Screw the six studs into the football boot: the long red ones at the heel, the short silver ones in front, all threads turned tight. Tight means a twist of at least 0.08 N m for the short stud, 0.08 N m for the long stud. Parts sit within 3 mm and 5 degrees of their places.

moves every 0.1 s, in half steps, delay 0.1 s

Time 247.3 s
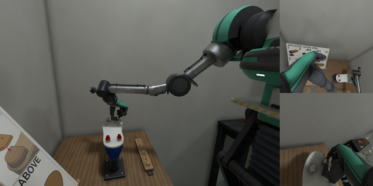C514 R470580423499600502560499580004t517532606i518561608m506543564r490541557l479540552e540524394 L490460305486568572585471543096t515512623i521394624m504394625r487393622l472396602e557491253

R497500504497492499500i500501500m500500502
R499500503497462499500t500497501i500501500r500500501
R499500503500432500500t500497501i500502500
R502500504500404500500t500497500i500503500
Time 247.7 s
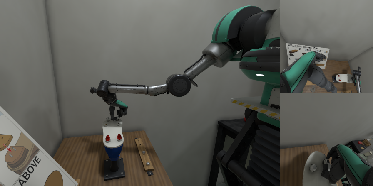C514 R469580423499600501548500588007t517530607i518562608m506543566r491540559l478539553e541524395 L490460306486568572585471543096t515512623i521394624m504394625r487393622l472396602e557491253

R504500503500388500500t500497500i499504500e599572551
R504500503500384500500i499504499m500500502r500500502l501500502
R501500502498384501500m500500503
R499500503498384501500m500500505r500500504l500500502e583518587
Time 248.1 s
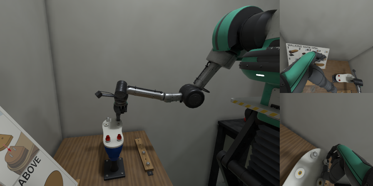C514 R469580423500600501469499595012t517527607i517566608m506543567r491540560l479539554e560539404 L490460306486568572585471543096t515512623i521394624m504394625r487393622l472396602e557491253

R497500504498384501500m500500505l500500502
R496498502498384501500m500500504r499501503
R497496504496396502500t501505499i501495500m500500503r499500504l500500504
R499498503496418502500e519464577
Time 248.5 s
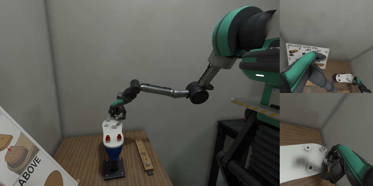C514 R469580423501600502408500538013t517527607i517567608m506543573r490540563l479539557e575539423 L490460306486568572585471543096t515512623i521394624m504394625r487393622l472396602e557491253

R497498504497446504500t501505500r500500502
R497498504496476502500i500495500
Ri499500500
Rt500497499i500499499
